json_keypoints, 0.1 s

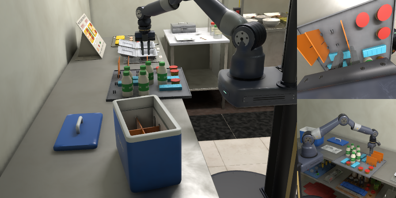R 484 -466 145, 0 0 -100, -100 3 0, 22. Base. Camera 545 1340 629, -3 -92 -39, -100 5 -4
{"arm": {"points": [484.2, -465.9, 265.2, 504.7, -466.8, 145.1, 462.9, -465.6, 145.3]}, "base": [0.0, 0.0, 0.000]}

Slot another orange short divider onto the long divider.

{"arm": {"points": [484.3, -463.6, 256.4, 504.9, -464.6, 136.3, 463.0, -463.3, 136.4]}, "base": [0.0, 0.2, 0.000]}
